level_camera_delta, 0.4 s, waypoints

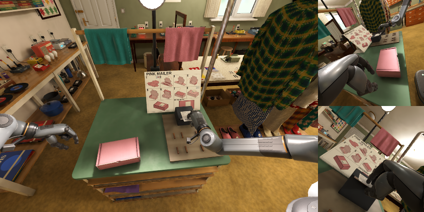R 190 554 479, -8 76 64, -8 -65 76, 13, tips 17 29 124, 24 56 125, 6 61 125, -14 62 121. L -409 501 282, 24 96 -12, -71 9 -70, 14, tips 17 -25 124, 25 -67 125, 6 -44 75, -13 -40 67. Base. Head -6 43. Camera 1454, 0 68 73, 100 0 0

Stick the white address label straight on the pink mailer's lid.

R500502497500500500487t500509500i499496500m500491500r500492500 L500500500500500500501t500500500i500500499m500500500r500500500 B500500500 E501500
